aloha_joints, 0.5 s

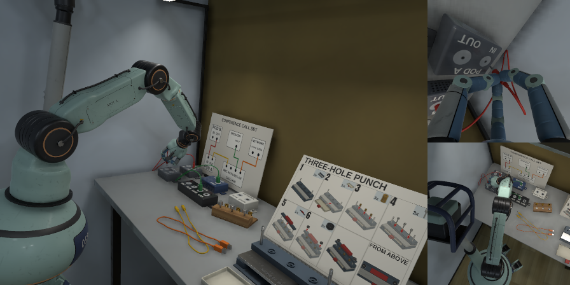R joints -43 52 77 57 48 -120, 324 577 87, -35 63 -69, -37 59 72, 1, tips 0 -6 141, 10 3 143, -10 2 143. Torso joints 257. Base. Camera 242 -911 539, 19 95 -23, 98 -18 7
[-0.755, 0.916, 1.341, 0.989, 0.838, -2.092, 0.01, 0.000, -0.006, 0.141, 0.010, 0.003, 0.143, -0.010, 0.002, 0.143, 0.257, 0.000, 0.000, 0.000]

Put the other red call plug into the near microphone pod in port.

[-0.747, 0.922, 1.369, 1.031, 0.817, -2.161, 0.00, 0.000, 0.000, 0.138, -0.008, -0.002, 0.133, 0.008, -0.002, 0.133, 0.257, 0.000, 0.000, 0.000]
